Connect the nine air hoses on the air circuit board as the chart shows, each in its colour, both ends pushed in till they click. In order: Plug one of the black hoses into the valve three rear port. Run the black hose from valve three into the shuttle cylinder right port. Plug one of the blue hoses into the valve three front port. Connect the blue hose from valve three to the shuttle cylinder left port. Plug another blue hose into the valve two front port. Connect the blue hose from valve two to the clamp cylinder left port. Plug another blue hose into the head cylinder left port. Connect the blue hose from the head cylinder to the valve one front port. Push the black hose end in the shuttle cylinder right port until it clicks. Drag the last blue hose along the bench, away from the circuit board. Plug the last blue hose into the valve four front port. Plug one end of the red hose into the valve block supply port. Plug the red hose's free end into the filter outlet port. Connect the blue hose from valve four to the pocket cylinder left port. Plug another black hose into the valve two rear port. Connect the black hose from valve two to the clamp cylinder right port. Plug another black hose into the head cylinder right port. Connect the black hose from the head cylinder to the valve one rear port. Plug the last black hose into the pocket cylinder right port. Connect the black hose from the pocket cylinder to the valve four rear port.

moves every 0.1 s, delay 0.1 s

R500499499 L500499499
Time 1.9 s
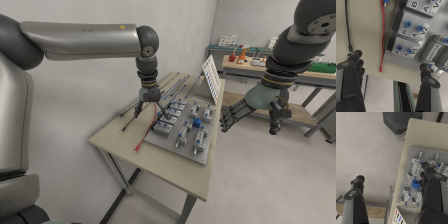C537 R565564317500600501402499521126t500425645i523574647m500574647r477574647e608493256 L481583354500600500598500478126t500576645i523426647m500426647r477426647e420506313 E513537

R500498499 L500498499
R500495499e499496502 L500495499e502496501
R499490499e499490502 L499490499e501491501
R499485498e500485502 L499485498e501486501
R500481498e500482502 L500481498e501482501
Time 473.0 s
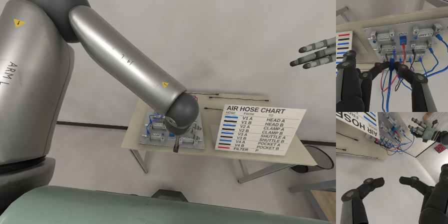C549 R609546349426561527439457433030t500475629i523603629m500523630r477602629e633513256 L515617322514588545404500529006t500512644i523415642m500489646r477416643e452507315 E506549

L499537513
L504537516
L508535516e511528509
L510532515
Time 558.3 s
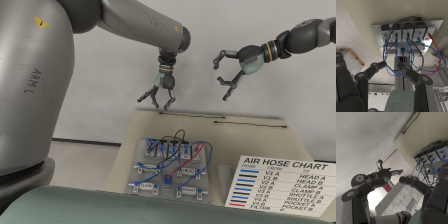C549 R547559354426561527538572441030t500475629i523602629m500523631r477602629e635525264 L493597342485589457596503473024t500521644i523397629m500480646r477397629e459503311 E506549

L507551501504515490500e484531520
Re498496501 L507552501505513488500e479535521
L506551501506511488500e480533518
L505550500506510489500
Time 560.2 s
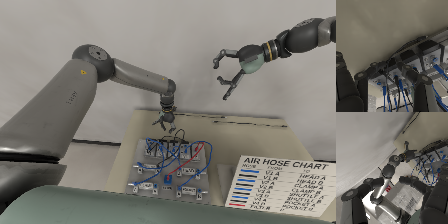C549 R547559354426561527538572441030t500475629i523602629m500523631r477602629e635524263 L500653343501596473579483441023t500521644i523397629m500480646r477397629e447538326 E506549

hold
hold
L499502498
L499506497e499512502
L499510496e497516503
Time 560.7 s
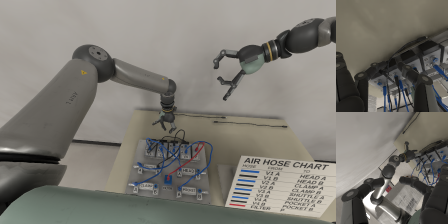C549 R547559354426561527538572441030t500475629i523602629m500523631r477602629e635524263 L500653343501596473579483441023t500521644i523397629m500480646r477397629e447538326 E506549

L499513495e500514502
L499514495e503512501
L499514495
L500513495
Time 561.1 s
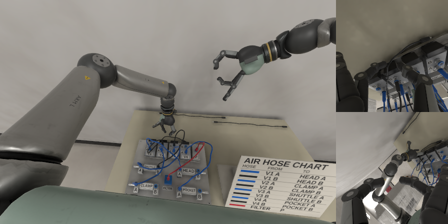C549 R547559354426561527538572441030t500475629i523602629m500523631r477602629e635524263 L500659342501596473579483441023t500521644i523397629m500480646r477397629e447544327 E506549

L499513494
L499511495
L499508496
hold
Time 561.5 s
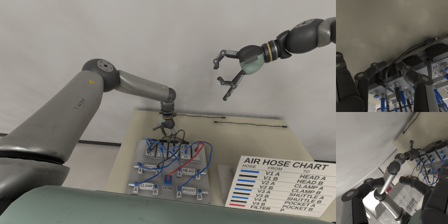C549 R547559354426561527538572441030t500475629i523602629m500523631r477602629e635524263 L500664340501596473579483441023t500521644i523397629m500480646r477397629e447548327 E506549

hold
L499499499m500501500
Lt500496500m500504500
hold
Lm500504500
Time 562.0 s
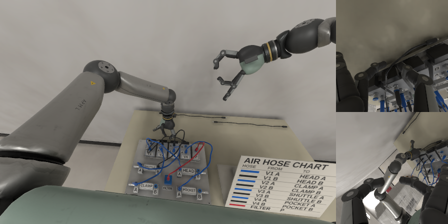C549 R547559354426561527538572441030t500475629i523602629m500523631r477602629e635524263 L500665340501596473579483441022t500521644i523397629m500481646r477397629e447548327 E506549

Lt500496500m500504500
Lt500496500m500504500
Lm500504500
Lt500496500m500504500
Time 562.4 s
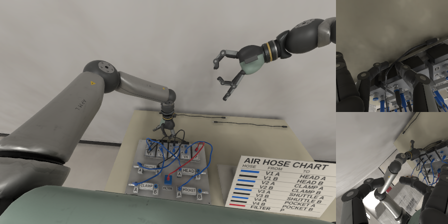C549 R547559354426561527538572441030t500475629i523602629m500523631r477602629e635524263 L500665340501596473579483441012t500516644i523397629m500486646r477397629e447548327 E506549

Lt500496500m500504500
Lm500504500
Lt500496500m500505500
Lt500496500m500505500
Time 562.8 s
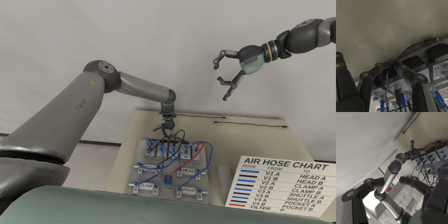C549 R547559354426561527538572441030t500475629i523602629m500523631r477602629e635524263 L500665340501596473579483441006t500513645i523397629m500489647r477397629e447548327 E506549

Lt500495500m500506500
Lt500495500m500506500
Lt500494499m500507499
Lt500496499m500506498
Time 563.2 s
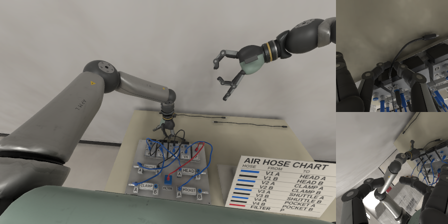C549 R547559354426561527538572441030t500475629i523602629m500523631r477602629e635524263 L500665340501596473579483441003t500512646i523397629m500491648r477397629e447548327 E506549

Lt500487494i500503502m500518491r500502502
Lt500480490i500506505m500529483r500505504
Lt500476487i500506505m500535478r500508506
Li500506505r500507506
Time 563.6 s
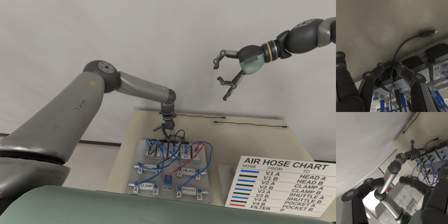C549 R547559354426561527538572441030t500475629i523602629m500523631r477602629e635524263 L500665340501596473579483441001t500511646i523401632m500493648r477401632e447548327 E506549

Li500506505r500506505
Li500507505r500507505
Li500507505
Li500506504
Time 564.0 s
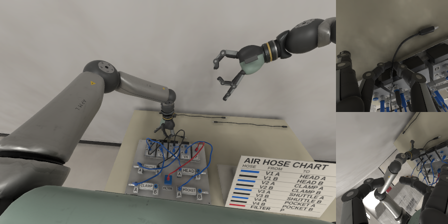C549 R547559354426561527538572441030t500475629i523602629m500523631r477602629e635524263 L500665340501596473579483441000t500511646i523407637m500493647r477407637e447548327 E506549

L499497501i500506504r500505503
L499494504r500505503
L498489507r500505503
L497486510
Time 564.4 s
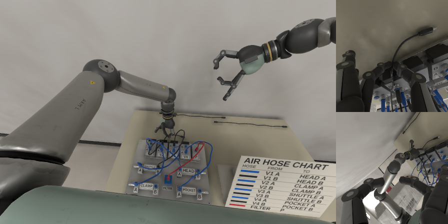C549 R547559354426561527538572441030t500475629i523602629m500523631r477602629e635524263 L500664341501596473579483441000t500511646i523414642m500493647r477414642e447548327 E506549

L497483514r500502501
L498481517501500499500r500502501
L498479520502500498500
L498477523502500498500r500502501
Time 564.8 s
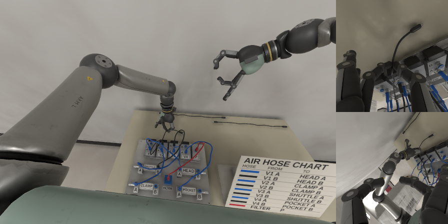C549 R547559354426561527538572441030t500475629i523602629m500523631r477602629e635524263 L499657348502597474579483441000t500511646i523415642m500493647r477417643e448543327 E506549

L498476524503500497500
L499477524503500496500
L503479523504501496500
L510481521506502495500r500501500
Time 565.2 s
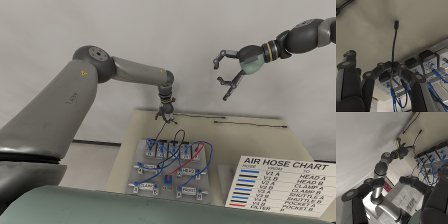C549 R547559354426561527538572441030t500475629i523602629m500523631r477602629e635524263 L499647359506597478578482440000t500511646i523415642m500493647r477419644e447538326 E506549

L519485517508503493500
L525490513510504492500r500501500
L529494508511506492500r500502501
L530499504510506492500r500503501
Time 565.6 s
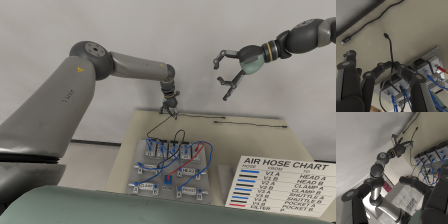C549 R547559354426561527538572441030t500475629i523602629m500523631r477602629e635524263 L509642367515598490573482434000t500511646i523415642m500493647r477420644e447535326 E506549

L530505498509507494500
L531510493509508496500m500533479
L531513491509508496500
L530514491508508496500
